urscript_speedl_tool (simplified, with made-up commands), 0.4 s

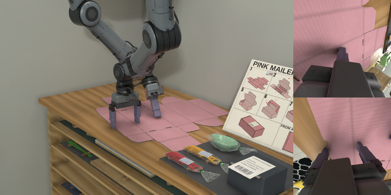R -60 588 1393, 3 100 2, 86 -4 51, 94. L 68 586 1485, 26 86 -44, 7 -47 -88, 0. Base. Camera 603, 1 33 94, 100 -4 0

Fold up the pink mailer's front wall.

right: speedl(in_tool([-0.001, 0.013, -0.046, 0.09, 0.01, 0.00]), a=5)
right: rq_move(0)
left: speedl(in_tool([0.000, 0.000, 0.000, 0.00, 0.00, 0.00]), a=5)
left: rq_move(255)
set_base([0.000, 0.000, 0.000])
